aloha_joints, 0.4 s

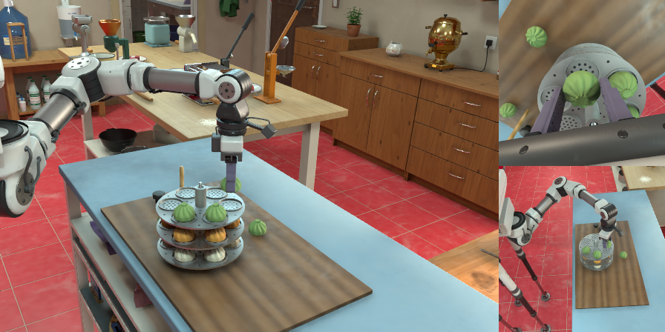R joints -45 108 83 104 71 92 -23, 711 -80 204, 0 0 -100, -61 -79 0, 47. Torso joints 658. Base. Camera 68 -922 706, 58 71 -40, 78 -62 4
[-0.785, 1.883, 1.451, 1.820, 1.237, 1.606, -0.400, 0.42, 0.658, 0.000, 0.000, 0.000]

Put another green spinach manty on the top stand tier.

[-0.787, 1.857, 1.477, 1.835, 1.261, 1.579, -0.404, 0.40, 0.658, 0.000, 0.000, 0.000]
